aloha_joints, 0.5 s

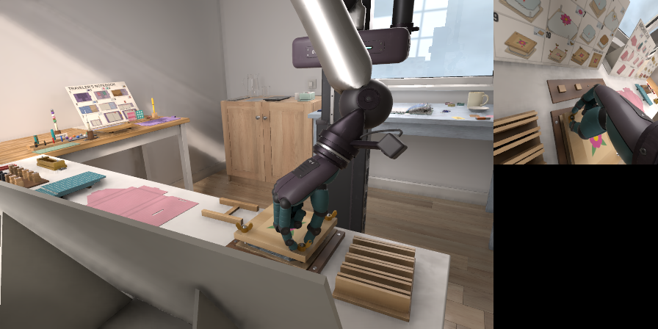R joints 5 79 29 91 70 -56 -34, 562 61 55, 0 0 -100, 67 -74 0, 5, tips 10 32 124, 16 61 125, 6 44 75, -10 40 66, -21 39 60. Torso joints 860. Base. Camera 974 199 331, -83 -46 -31, -46 88 -6
[0.087, 1.375, 0.509, 1.580, 1.224, -0.982, -0.595, 0.06, 0.010, 0.032, 0.124, 0.016, 0.061, 0.125, 0.006, 0.044, 0.075, -0.010, 0.040, 0.066, -0.021, 0.039, 0.060, 0.860, 0.000, 0.000, 0.000]

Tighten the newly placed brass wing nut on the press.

[0.129, 1.330, 0.435, 1.685, 0.893, -0.797, -0.644, 0.00, 0.033, 0.041, 0.121, 0.014, 0.057, 0.124, 0.006, 0.043, 0.075, -0.010, 0.040, 0.066, -0.021, 0.039, 0.060, 0.860, 0.000, 0.000, 0.000]
